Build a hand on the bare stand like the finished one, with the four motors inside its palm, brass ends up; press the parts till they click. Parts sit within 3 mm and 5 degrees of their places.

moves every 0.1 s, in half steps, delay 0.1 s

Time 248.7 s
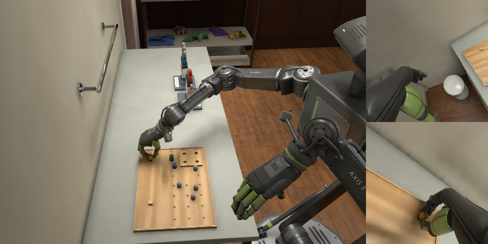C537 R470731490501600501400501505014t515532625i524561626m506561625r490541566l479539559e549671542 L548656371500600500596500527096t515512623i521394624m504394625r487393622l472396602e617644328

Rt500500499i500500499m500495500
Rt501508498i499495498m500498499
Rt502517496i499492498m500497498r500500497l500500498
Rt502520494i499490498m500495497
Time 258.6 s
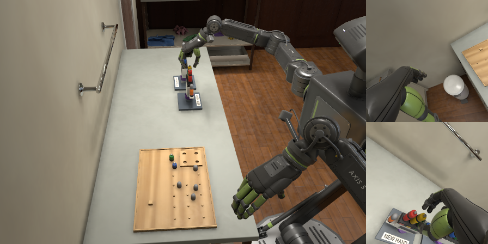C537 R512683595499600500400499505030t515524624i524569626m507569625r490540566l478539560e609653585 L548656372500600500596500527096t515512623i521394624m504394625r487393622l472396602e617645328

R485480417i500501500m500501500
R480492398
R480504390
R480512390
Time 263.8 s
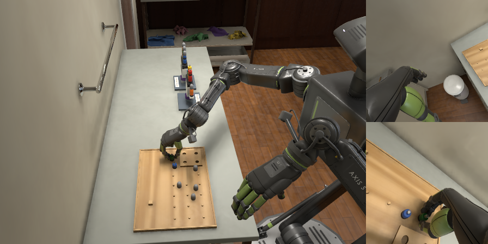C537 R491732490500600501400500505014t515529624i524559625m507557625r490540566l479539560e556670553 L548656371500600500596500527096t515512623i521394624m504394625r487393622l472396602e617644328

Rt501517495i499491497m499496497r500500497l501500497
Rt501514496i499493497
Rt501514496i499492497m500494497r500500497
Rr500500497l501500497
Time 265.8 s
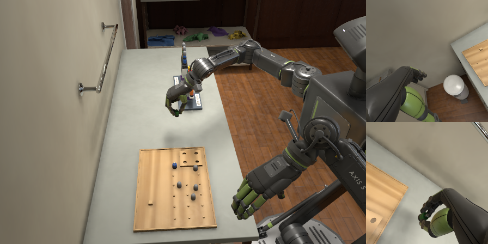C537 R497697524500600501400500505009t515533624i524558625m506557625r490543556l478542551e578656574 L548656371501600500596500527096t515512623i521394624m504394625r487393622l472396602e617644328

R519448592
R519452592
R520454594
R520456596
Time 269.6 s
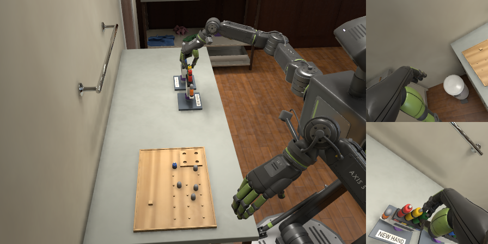C537 R512688601499600500400499505009t515533624i524558625m505556624r490543556l478542551e608654585 L548656371500600500596500527096t515512623i521394624m504394625r487393622l472396602e617644328

R502512501t503523491i497484493m500491496
R504518501t503524491i497484493
R505524503
R503530503
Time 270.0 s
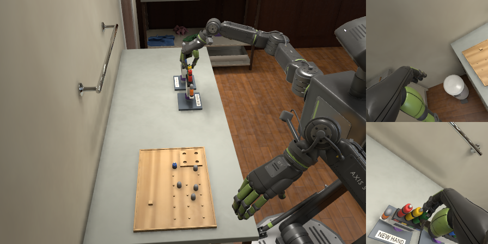C537 R512688601498600500400498505009t514533623i524557625m505556624r490543556l478542551e608654585 L548656371500600500596500527096t515512623i521394624m504394625r487393622l472396602e617644328

R503534505i497487495m500489495
R503534505
hold
R502524501
R502516501
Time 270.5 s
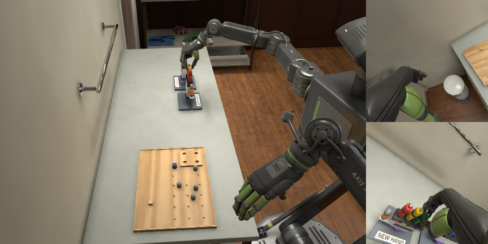C537 R512689601497600500400497505008t514534623i524557625m506556624r490543556l478542551e609654585 L549656371500600500596500527096t515512623i521394624m504394625r487393622l472396602e617644328

R500508500
R500502498
hold
hold
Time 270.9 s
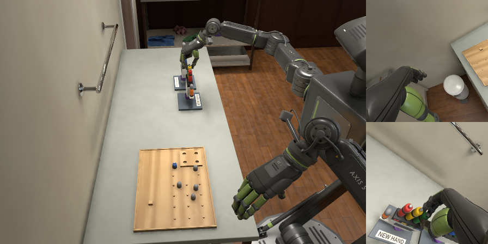C537 R512689601499600500400499505009t514533623i524558625m506557625r490543556l478542551e608654585 L548656371500600500596500527096t515512623i521394624m504394625r487393622l472396602e617644328

hold
R501498498
R501492498
hold
hold
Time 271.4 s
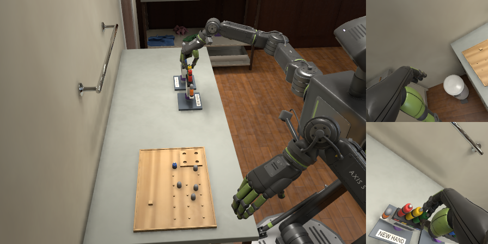C537 R512688601500600500400500505009t514533623i524558625m506557625r490543556l478542551e608654585 L548656372500600500596500527096t515512623i521394624m504394625r487393622l472396602e617644328

hold
Rt501512496i498493498m500494497
Rt500499500i500499500m500499500
Rt500498500i500502500m500502500
Rt500496500i500504500m500504500
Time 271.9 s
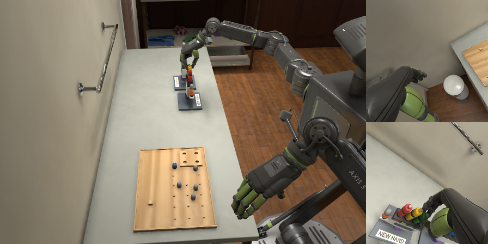C537 R512688601499600500400499505011t514532624i524559626m506557626r490543556l478542551e608654585 L548656371500600500596500527096t515512623i521394624m504394625r487393622l472396602e617644328

Rt500492500i500510500m500512500r500499502l500499501
Rt501491500i500511499m500513499r500498505l501498505
Rt501496501i500507500m500509500r500499504l500499503
Ri500502500m500502500r501497504l501499506
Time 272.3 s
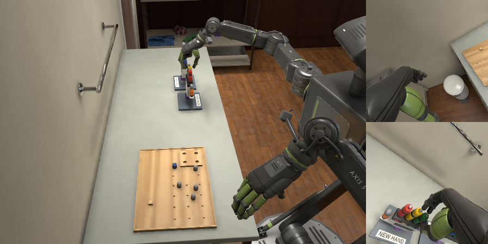C537 R512688601499600500400499505030t515524624i524569625m506569625r490542559l478540554e608654585 L548656371500600500596500527096t515512623i521394624m504394625r487393622l472396602e617644328

Rr500498504l501499504
Rt500501500
Rr500500502l500500502
Rr500500502l500500501
hold
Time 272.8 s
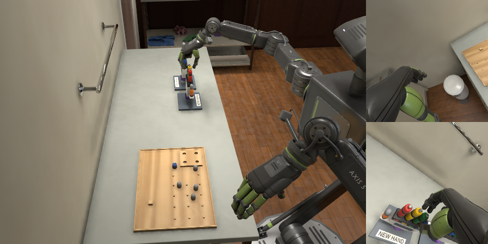C537 R512688601499600500400499505029t515525624i524569626m506569625r490540564l479539559e608654585 L548656372500600500596500527096t515512623i521394624m504394625r487393622l472396602e617644328

R501490498r500501502
R501476498
R499458490
R498442476500502500500
R495446448500506500500t500499500i500501500m501501500
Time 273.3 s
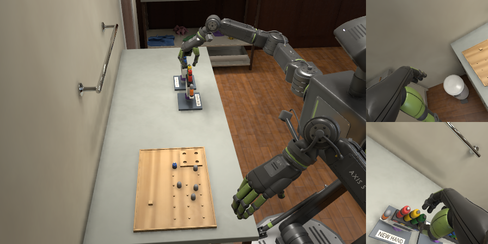C537 R512684601499600500400499505029t515525624i524569626m506569625r490540566l479539559e607654584 L548656372500600500596500527096t515512623i521394624m504394625r487393622l472396602e617644328

R489466416500510500500
R486488396500512500500
R485504392500512500500
R487514392500512500500
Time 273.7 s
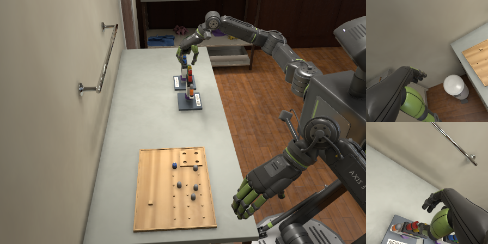C537 R509676585499600500401499511031t515524624i524570626m507570625r490540566l479539559e605653584 L548656371500600500596500527096t515512623i521394624m504394625r487393622l472396602e617644328

R487520392500512498500
R485524394500512498500
R485526394500512500500
R485528394500512500500
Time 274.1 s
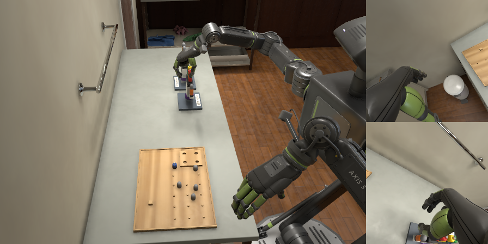C537 R506681562500600501402500520031t515524624i524570626m507570625r490540566l479539559e599653583 L548656372500600500596500527096t515512623i521394624m504394625r487393622l472396602e617644328

R488530396500512500500
R486532396498512500500
R486536398498512500500e429508471
R486538398500512500500e425506465
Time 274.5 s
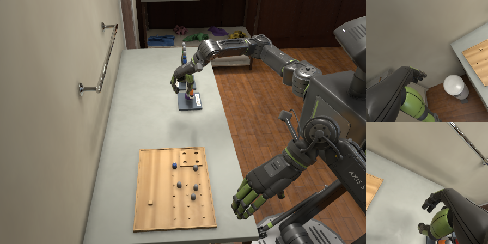C537 R503688540500600501404500529031t515524624i524570626m507570625r490540566l479539559e587655579 L548656371501600500596500527096t515512623i521394624m504394625r487393622l472396602e617644328

R489538400500512500500e423508458
R487538400500512500500e421512448
R487540400500512500500
R487542402500512500500
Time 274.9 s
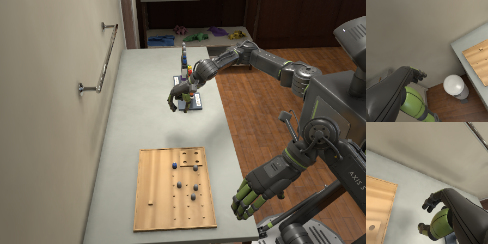C537 R500697519500600501407500537031t515524624i524570626m507570625r490540566l479539559e570656569 L548656371501600500596499527096t515512623i521394624m504394625r487393622l472396602e617644328

R488546404500512500500
R488548404500510500500
R488550406500510500500
R490554412500510500500
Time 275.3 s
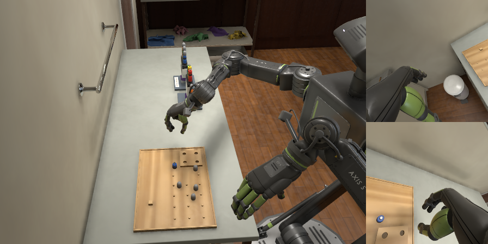C537 R497707497501600501411500545031t515524624i524570626m507570625r490540566l479539559e555662554 L548656371500600500596500527096t515512623i521394624m504394625r487393622l472396602e617644328

R492556420499510502500e460528424
R494556437499508502500e472522439
R495548466e486522462
R499534488
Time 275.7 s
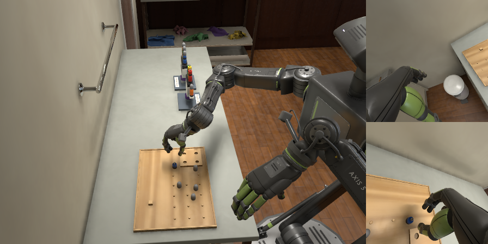C537 R495719480500600501414500552031t515524624i524570626m507570625r490540566l479539559e546667538 L548656371500600500596500527096t515512623i521394624m504394625r487393622l472396602e617644328

R502514500500500500500
hold
hold
hold
